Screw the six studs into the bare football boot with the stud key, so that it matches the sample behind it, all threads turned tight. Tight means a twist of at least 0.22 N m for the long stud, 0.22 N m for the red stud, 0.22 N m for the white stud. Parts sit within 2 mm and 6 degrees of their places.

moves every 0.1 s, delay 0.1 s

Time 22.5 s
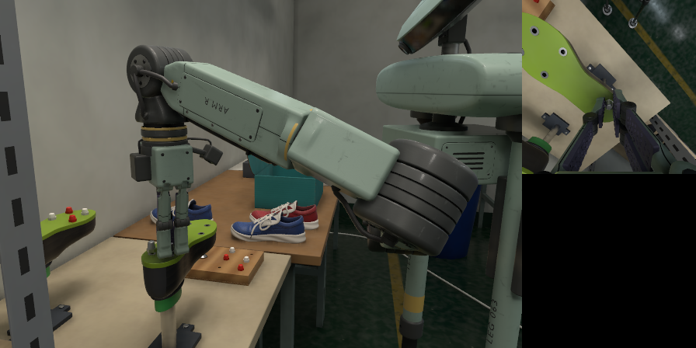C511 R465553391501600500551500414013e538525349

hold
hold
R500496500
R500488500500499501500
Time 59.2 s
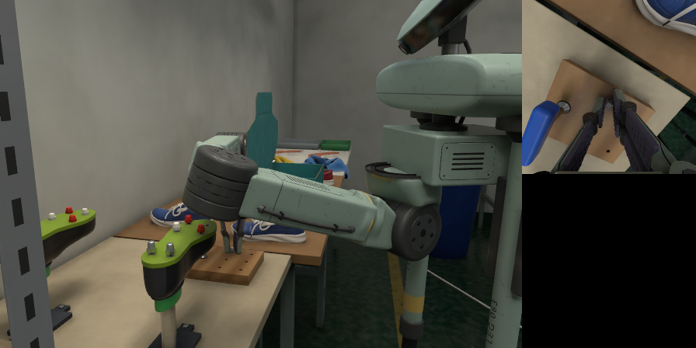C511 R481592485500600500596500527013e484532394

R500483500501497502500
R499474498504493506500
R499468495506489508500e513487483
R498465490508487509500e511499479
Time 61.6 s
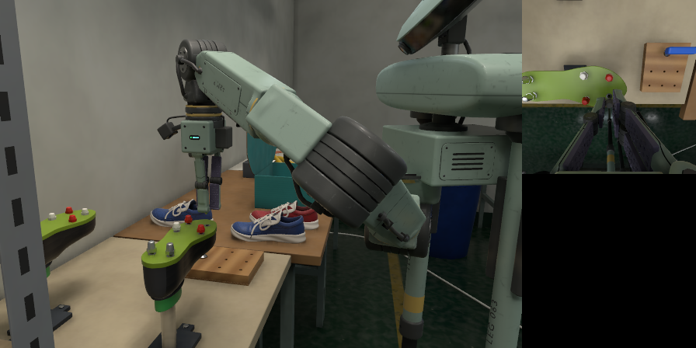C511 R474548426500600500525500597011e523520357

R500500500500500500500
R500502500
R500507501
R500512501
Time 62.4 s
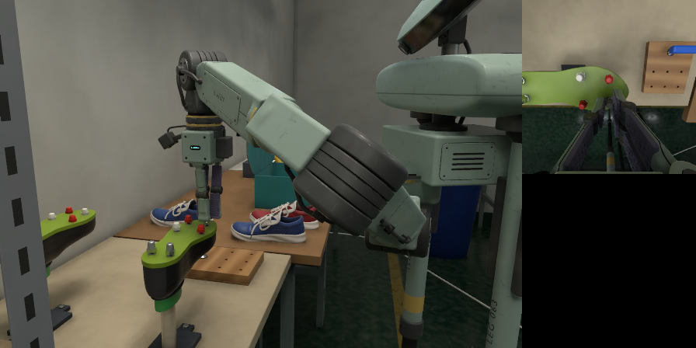C511 R474552426500600500525500597011e523522356

R500503500
R499503500500505500500
R499502501500524500500e497504499
R499502501500543500500e497504499
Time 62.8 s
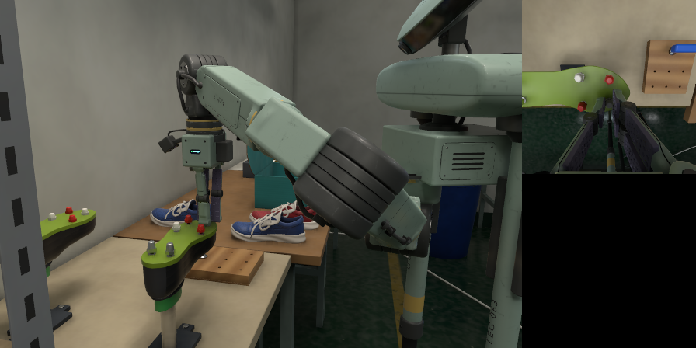C511 R474553426500600500527500596011e523523356

R499502501500552500500e497504499
R499502500500554500500e499503499
R499502500500554500500e499503499
R499502501500554500500e499502500
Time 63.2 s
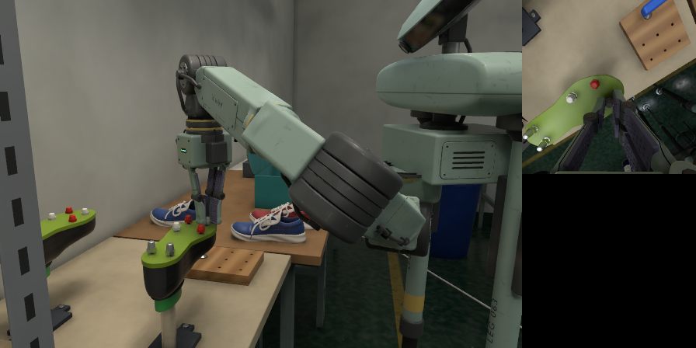C511 R474553426500600500582500558011e522524356

R499502501500554500500e501500500
R499502501500554500500e502498500
R499502500500555500500e501500499
R499502500500554500500e499502499
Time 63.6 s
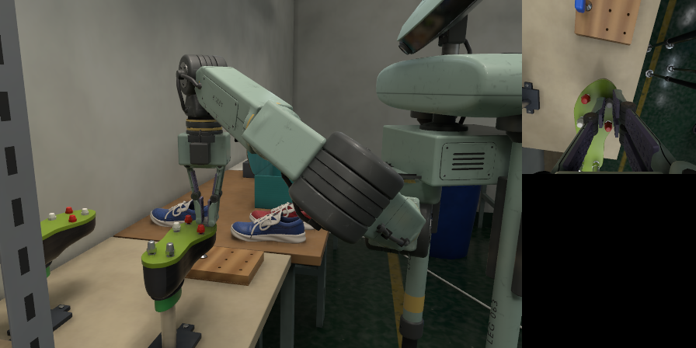C511 R474553426500600500599500483011e522524356

R499502500500554500500e499503499
R499502500500554500500e499502500
R499502500500555500500e499502500
R499502500500553500500e501499500
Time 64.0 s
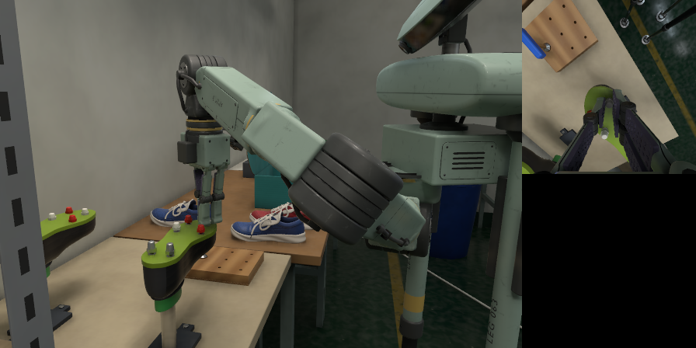C511 R474553426500600500557500418011e522524356

R499502500500554500500e502498500
R499502500500548500500e499502500
R499502500500530500500
hold
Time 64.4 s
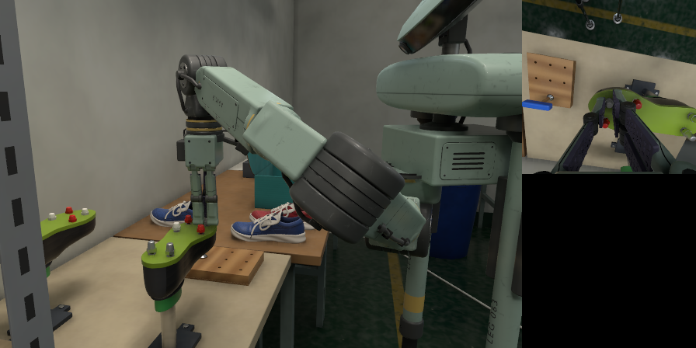C511 R474553426500600500485500401011e522524356

hold
R500500500
hold
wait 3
R500500500500500500510
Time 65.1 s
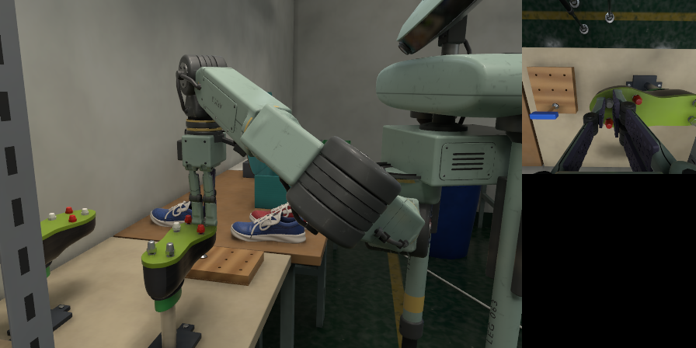C511 R474553426500600500476500403011e521525356

hold
hold
hold
hold
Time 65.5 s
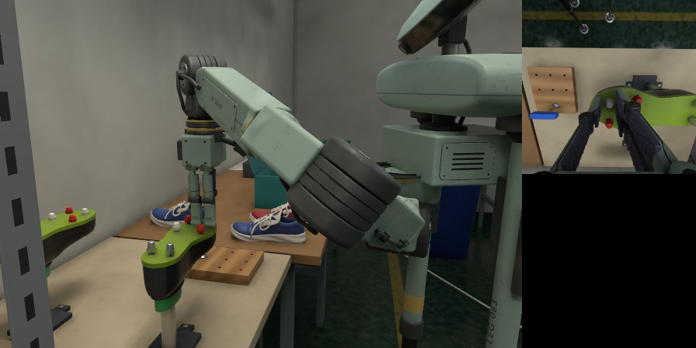C511 R474553426500600500476501403021e521525356

hold
R499497500
R499490500500500501500
R499486503500496503500
R498486509500490506500
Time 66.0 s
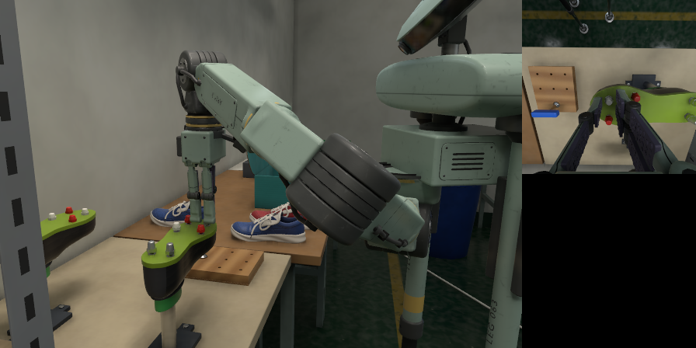C511 R474551426499600500476500403021e521524356

R496490516501485509500
R495494521502484510500
R495498523504483510500
R495501523505484509500
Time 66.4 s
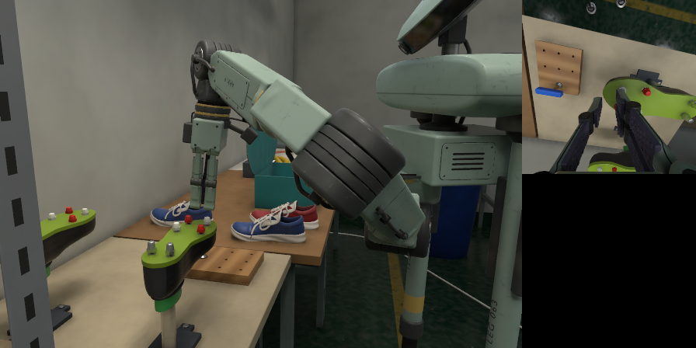C511 R472547433486599500498500400021e523518359

R494502523506484508500e492499506
R494502525507483507500e486504506
R495503525508483506500e481509507
R495504525508484505500e483506508
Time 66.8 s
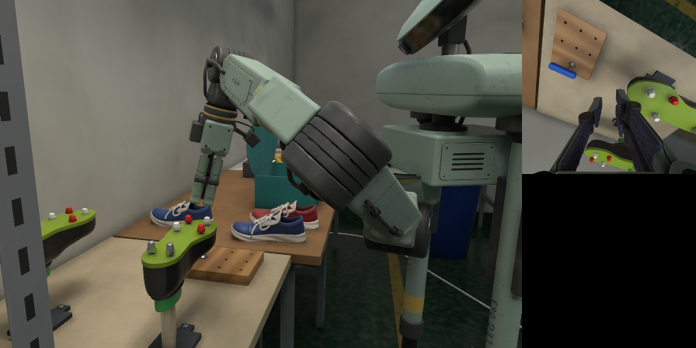C511 R470548443475597504522510403021e520516362

R494506525508483503500e483504510
R495507526508483501500e480506512
R495507526508483500500e481504513
R495508525508483499500e479506514
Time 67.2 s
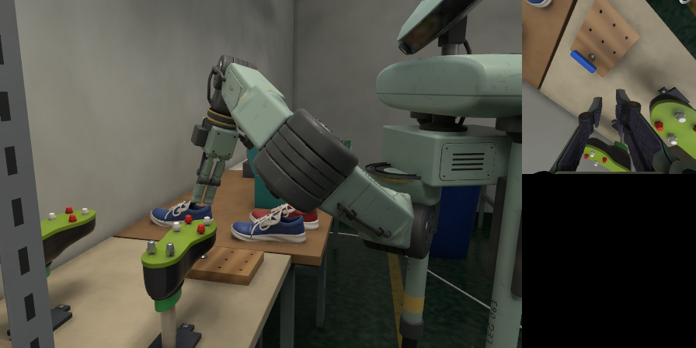C511 R468551454470595508544521413021e512519366

R495509525508483498500e478508515
R496510524507483496500e481504516
R496511523506483494500e482503518
R496512522505483493500e478509520
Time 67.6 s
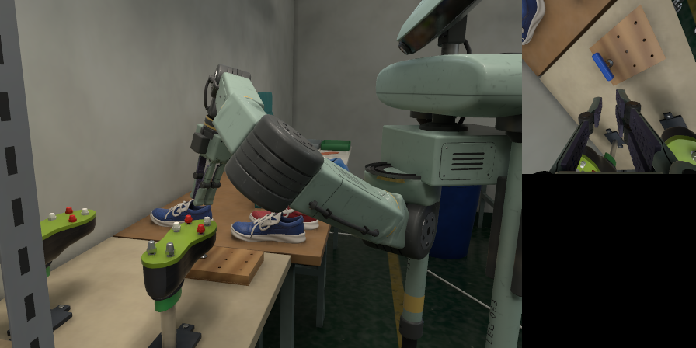C511 R466554465472595510566527430021e503520373

R496514521503483492500e478509521
R497516519502484491500
R498516516500484490500
R498518513499484490500
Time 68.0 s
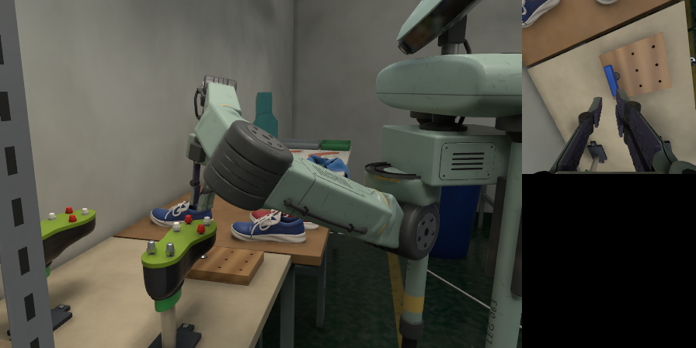C511 R464561473482598508584520450021e495523382

R499519510498485490500
R500519507497486490500
R500518504497488492500
R500515501498491495500
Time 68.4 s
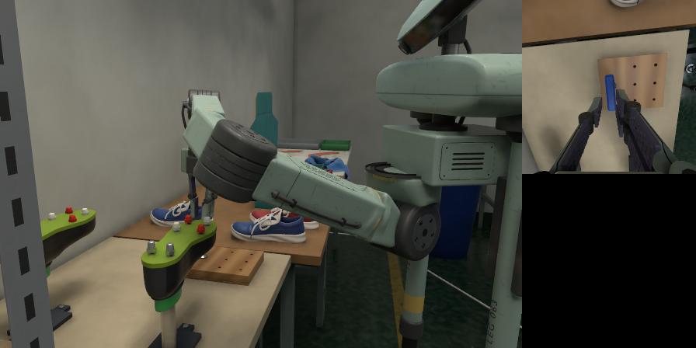C511 R464569477496600502595504469021e490523390

R500511500499495497500
hold
R500501500
R500500500500500500500
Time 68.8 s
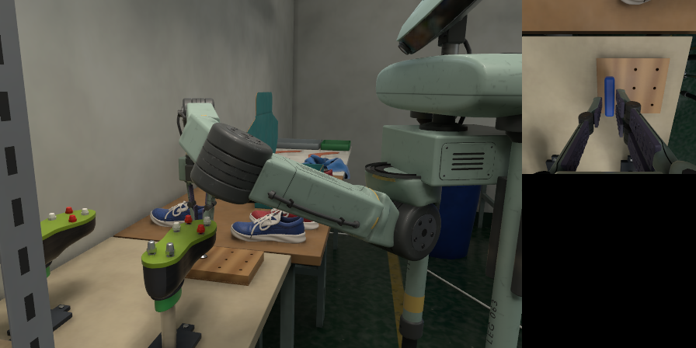C511 R464572477500600500597500475021e489524391

hold
R500503500500500500508
R501508500
R501515500
R500522500
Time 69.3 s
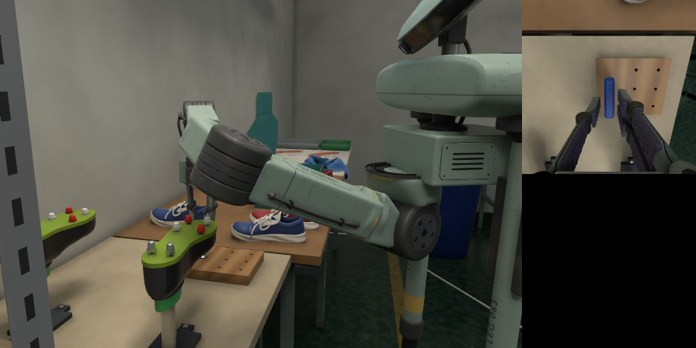C511 R464575477500600500597500475029e488524391

R500523500
R500519500
R500512500
hold
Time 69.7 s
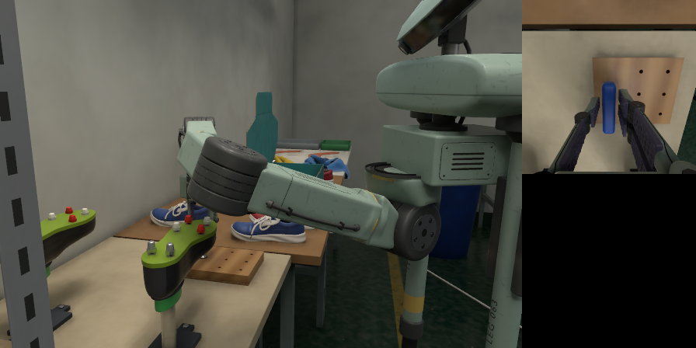C511 R464583477500600500597500475029e487528390

hold
hold
hold
R500500500500500499471
hold
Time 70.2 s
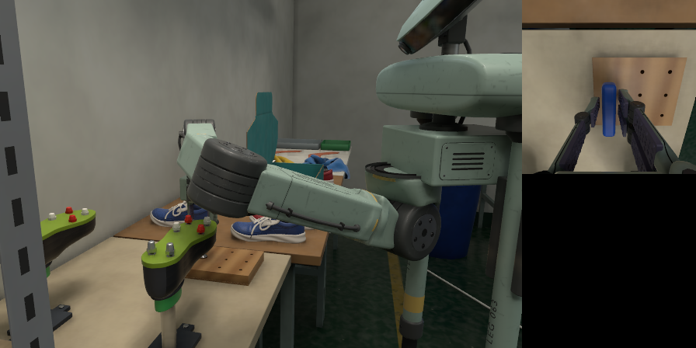C511 R464584477500600500597500475029e487529390

hold
hold
hold
hold
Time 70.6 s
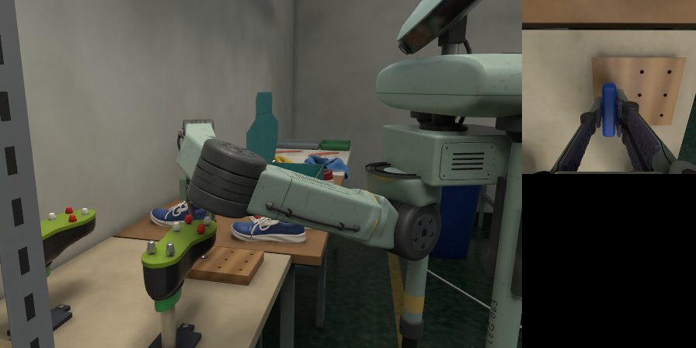C511 R464584477501600500597500475017e487529390

R500499500
R500492500
R500483500500499501500
R500476500502495504500
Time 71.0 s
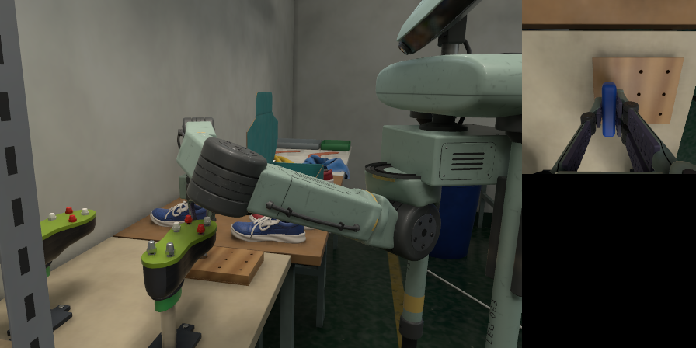C511 R464582477500600500597500475017e487528390

R500472500504490507500e508491492
R500471497505487509500e507498489
R499471495506486509500e509497487
R500471492506485508500
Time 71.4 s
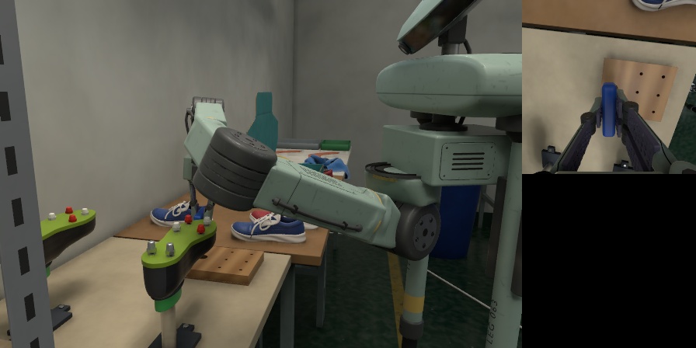C511 R464570477489599505599511490017e490525387

R501470490506485508500e513493485
R503471486506485507500e509503484
R503472482506484506500e512500483
R503473479505484504500e517493482
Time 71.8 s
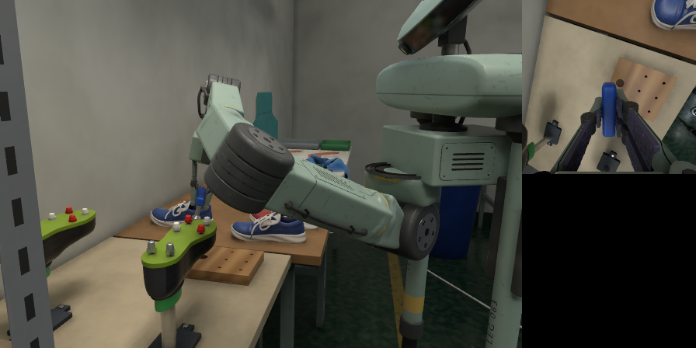C511 R464558472476597511596522514017e495523381

R504474477505484503500
R505475474504483501500
R505477471503483500500
R506479470502483498500
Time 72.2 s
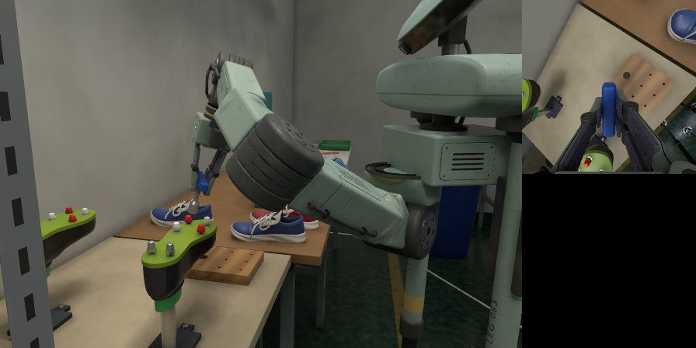C511 R466547461470595511589524539017e503520373

R506481469502482497500
R506483469501483495500
R507485469501484493500
R507487470500484492500
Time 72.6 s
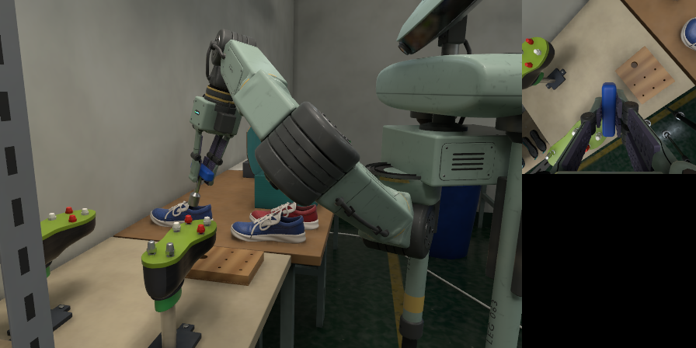C511 R469539448473596506577518561017e513517367

R506488469499484490500
R506490470499485489500
R506492471499486489500e516492495
R506495473500487490500e516491496
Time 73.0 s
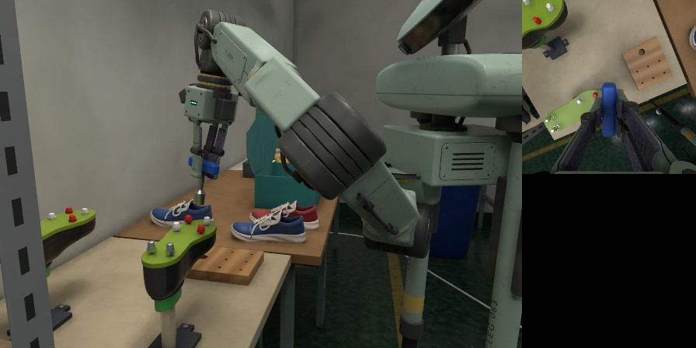C511 R472534435486599501564508577017e519514364

R506497476500488490500
R504502483500491492500
R502507490499493495500
R501506497499497497500
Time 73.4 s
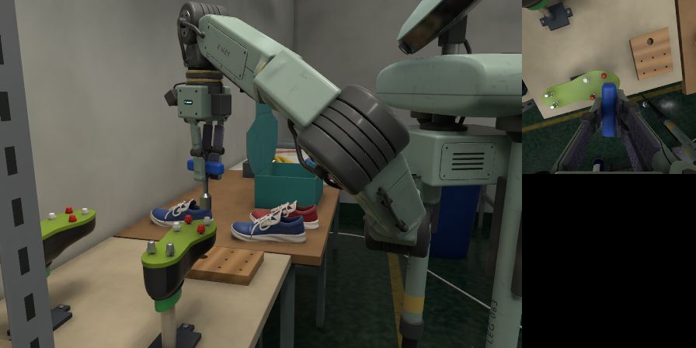C511 R474534426499600501551500586017e525512362

R500502500500499499500
hold
R500500500
R500500500500498500500
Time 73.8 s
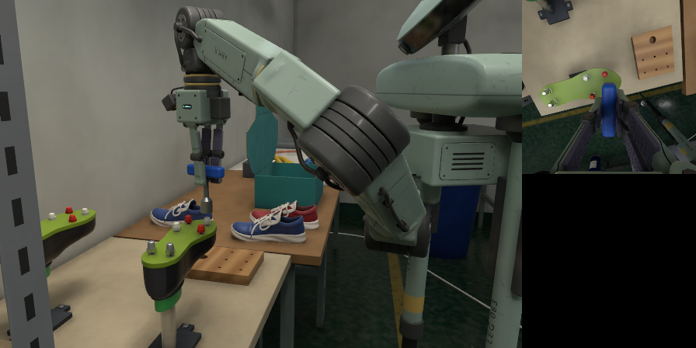C511 R474535426500600500549500587017e525512362

R500500500500479500500
R500500500500457500500e512487503
R501499500500446500500e509491502
R500500500500447500500e503497501
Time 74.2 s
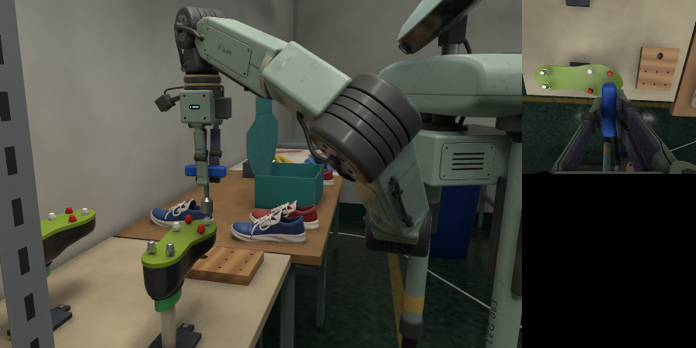C511 R474535426500600500510500600017e528509362

R500500500500463500500e499502499
R500500500500481500500e496504499
R500499500500490500500
R500500500500492500500
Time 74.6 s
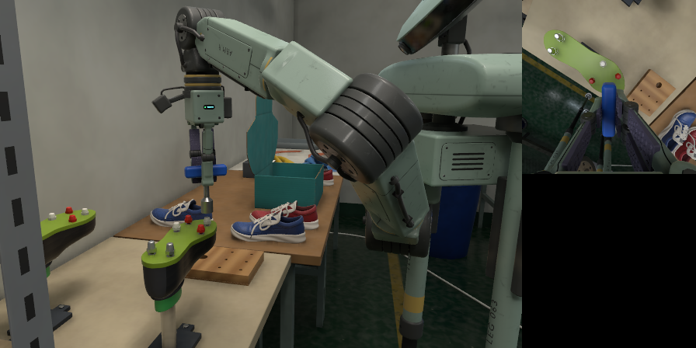C511 R474535426500600500464500593017e528509362

R500505500500492500500
R500510500500490500500e502502497
R500509500500474500500e498506497
R500505500500456500500e498504498
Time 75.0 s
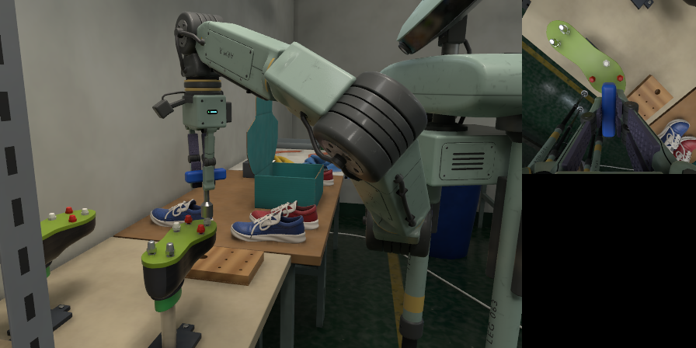C511 R474538426500600500449500586017e529508362

R500502500500446500500e500501499
R500502500500445500500e498503499
R500504500500463500500e496506498
R500506500e497505498
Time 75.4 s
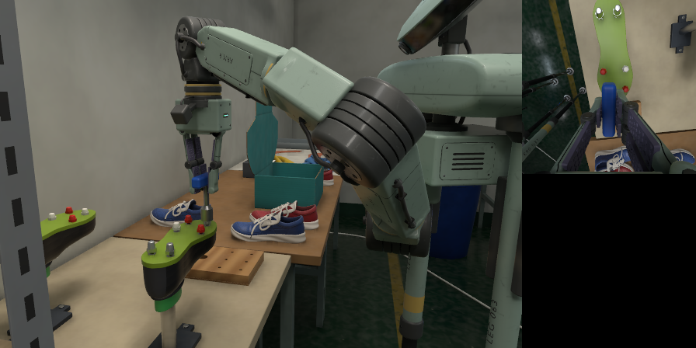C511 R474539426500600500405500530017e529510361

Re499503498
R500502500500500500500
hold
hold
R500500500500523500500
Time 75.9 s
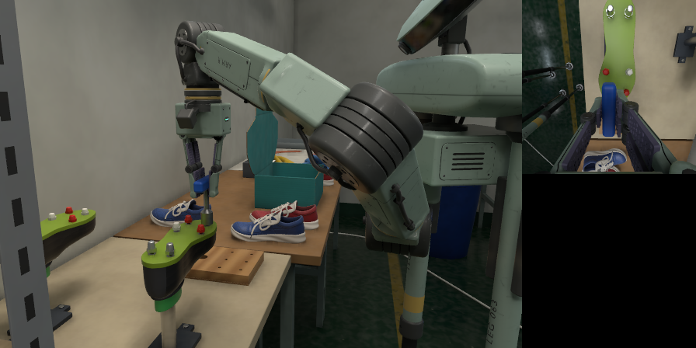C511 R474540426500600500403500524017e528511361

R500500500500546500500
R500500501500556500500e479524497
R500501500500555500500e492510499
R500501500501556500500e498504499
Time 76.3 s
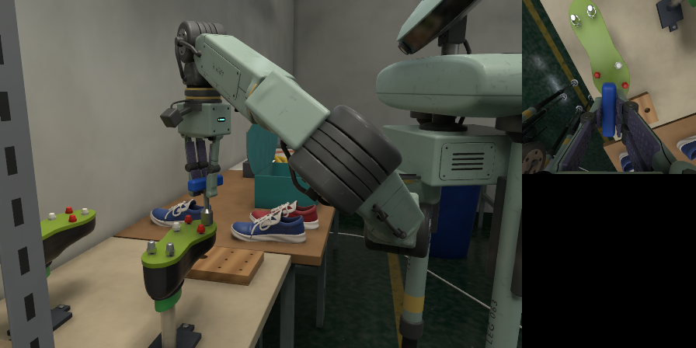C511 R474540426500600500429500570017e521518360

R500500500500556500500e497504499
R500500500500557500500e498502500
R500500500500556500500e502498500
R500500500500556500500e502498500
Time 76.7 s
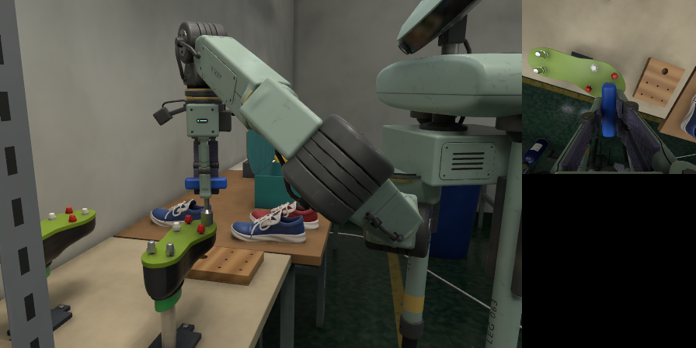C511 R474541426500600500504500600017e520520359

R500500500500557500500e502497501
R500500500499556500500e499501500
R500500500499556500500e497503500
R500500500500557500500e499501500
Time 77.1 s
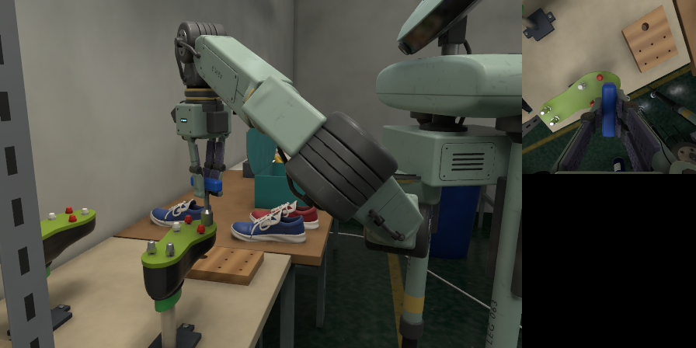C511 R474541426500600500576500565017e521519359

R499500499500557500500e502498500
R499500499500557500500e502498500
R499500500499555500500e502497500
R500500500499557501500e500500500
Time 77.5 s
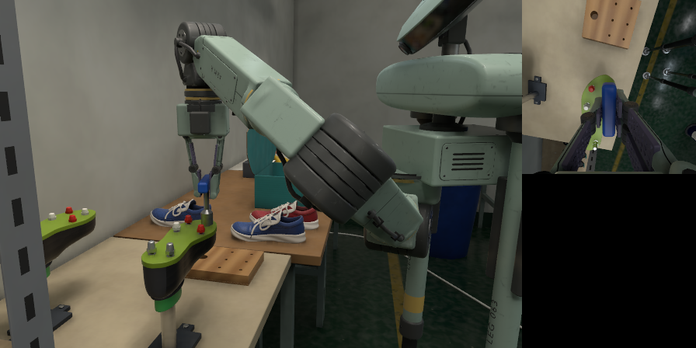C511 R474541426501600501599499488017e521519359

R500500500500558501500e498503499
R499500499500558500500e499502499
R499500500500554500500e503496500
R499500500500540501500e503498500
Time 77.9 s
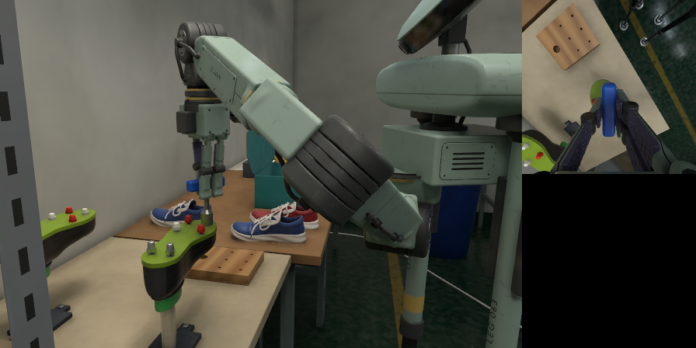C511 R474541426501600500558500418017e520520359

R499500500500523501500
R499497500500507501500
R499495500500491501500
R499495500500470501500
